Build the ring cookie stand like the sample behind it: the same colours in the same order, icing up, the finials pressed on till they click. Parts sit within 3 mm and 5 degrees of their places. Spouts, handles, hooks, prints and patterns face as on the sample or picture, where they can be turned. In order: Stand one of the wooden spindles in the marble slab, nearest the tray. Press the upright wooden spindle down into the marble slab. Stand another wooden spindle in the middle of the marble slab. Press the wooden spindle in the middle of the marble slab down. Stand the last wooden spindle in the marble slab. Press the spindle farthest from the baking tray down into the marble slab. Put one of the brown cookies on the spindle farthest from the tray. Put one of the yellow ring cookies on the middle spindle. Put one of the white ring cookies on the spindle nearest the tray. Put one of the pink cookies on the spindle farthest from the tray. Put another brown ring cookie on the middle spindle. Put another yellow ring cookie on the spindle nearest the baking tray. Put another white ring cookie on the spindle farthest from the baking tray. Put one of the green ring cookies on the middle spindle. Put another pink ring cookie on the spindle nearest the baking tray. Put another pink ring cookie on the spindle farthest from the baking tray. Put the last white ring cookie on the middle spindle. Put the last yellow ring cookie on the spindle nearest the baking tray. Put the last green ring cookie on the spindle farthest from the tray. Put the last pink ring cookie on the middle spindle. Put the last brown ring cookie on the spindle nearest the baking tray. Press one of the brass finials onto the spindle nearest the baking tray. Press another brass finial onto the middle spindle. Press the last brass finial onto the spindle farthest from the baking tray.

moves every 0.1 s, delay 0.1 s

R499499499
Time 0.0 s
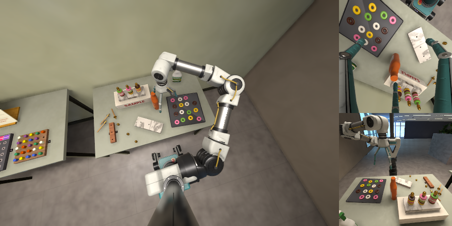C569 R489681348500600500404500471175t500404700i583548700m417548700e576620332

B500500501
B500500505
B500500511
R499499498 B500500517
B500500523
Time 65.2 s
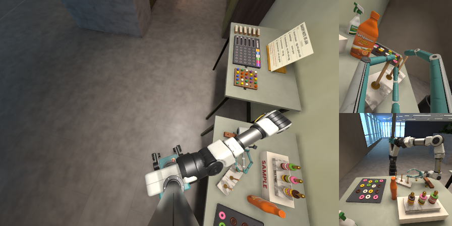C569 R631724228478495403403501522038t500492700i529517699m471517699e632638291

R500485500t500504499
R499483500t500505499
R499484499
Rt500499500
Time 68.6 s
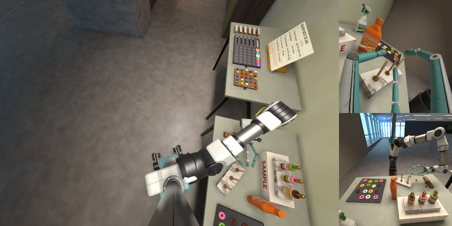C569 R632714239482505402402496518057t500465700i530517699m470517699e622621296

R503482522525487508500
R503482521525487507500
R503482520525487507500
R503482520525488507500
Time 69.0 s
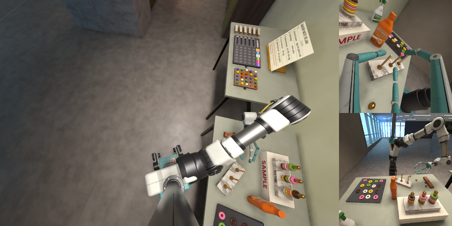C569 R635710248494531405401484501058t500465700i531518699m470517699e614603292

R503482520525488508500
R503482520525487508500e491460445
R503483519525487508500e501469430
R504483519525487508500e510479417
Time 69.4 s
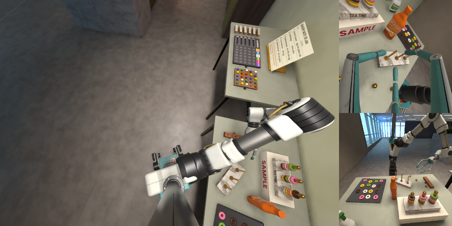C569 R636707255503555416404479483058t500465700i531518699m470517699e609587280

R505484518525488507500e516491409
R505484518525488507500e518502405
R504484518525488507500e519514405
R504484518525487508500e520524406
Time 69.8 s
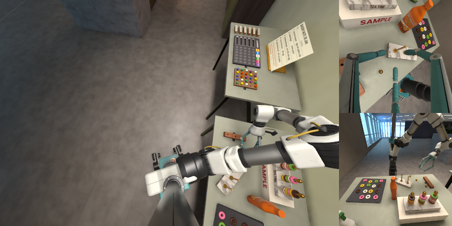C569 R638704263508575435409478464058t500465700i531518699m470517699e611581254

R504485518525487508500e520535409
R505485518525487508500e520545414
R505486518525488508500e519555420
R506486518525488508500e520567425
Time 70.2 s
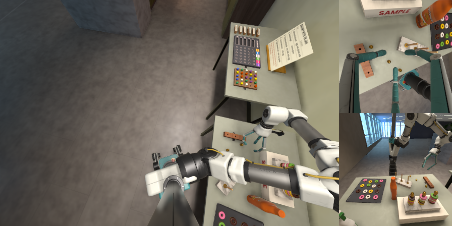C568 R640700271508590458417483447058t500465700i531518699m470517699e616589225

R506486517525488507500e521578432
R506487517525488507500e520584442
R505488515522489506500e516578456
R504491513518491505500e512565471
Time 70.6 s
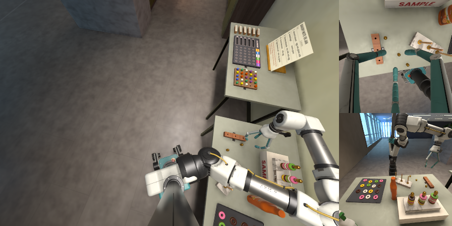C568 R642697278504599484426492434058t500465700i531518699m470517699e621610203

R502493509512494503500e508543485
hold
hold
hold
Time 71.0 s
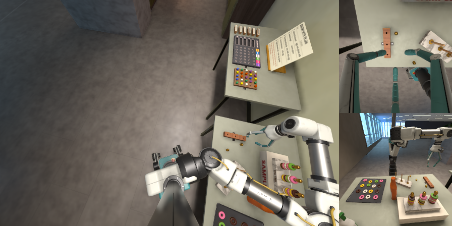C568 R642695283500600500431500427058t500465700i531518699m470517699e623626195

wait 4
R498500501
hold
hold
hold
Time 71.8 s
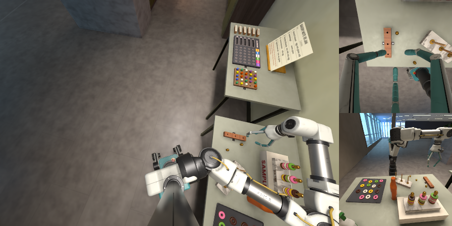C568 R642695283500600500431500427058t500465700i531518699m470517699e624627195

hold
B500500498
B500501493
B501503486
B501505477
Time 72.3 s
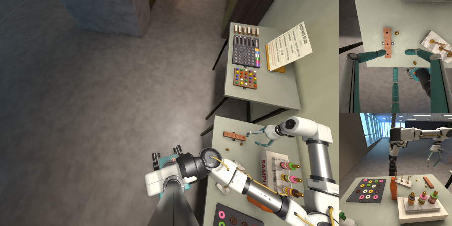C568 R642695283500600500432500427058t500465700i531518699m470517699e624627195

B502506469
B502508461
B503509454
B503510448
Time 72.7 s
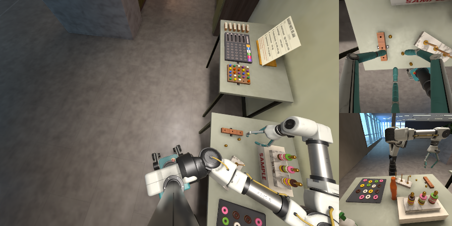C568 R642695283500600500431500427058t500465700i531518699m470517699e623626195

B503511441
B504513435
B504514429
B505515425
